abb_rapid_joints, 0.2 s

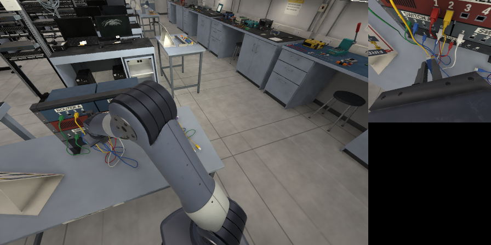R joints -36 40 79 -3 27 5, 560 363 206, 47 32 -82, 56 -83 1, 13. Torso joints 525. Base. Head -20 45. Camera 18 127 753, 66 -24 -71, -34 -94 0
MoveAbsJ [-36.5,39.8,78.9,-3.3,26.7,4.5], vmax, fine, tool0;
g_MoveTo 13.3;
Set_torso [524.8];
Set_base [0.0,0.0,0.0];
Set_head [-20.1,45.0];

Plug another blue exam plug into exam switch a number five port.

MoveAbsJ [-41.5,41.6,76.3,-20.1,29.2,31.4], vmax, fine, tool0;
g_MoveTo 0.2;
Set_base [0.0,-0.1,0.0];
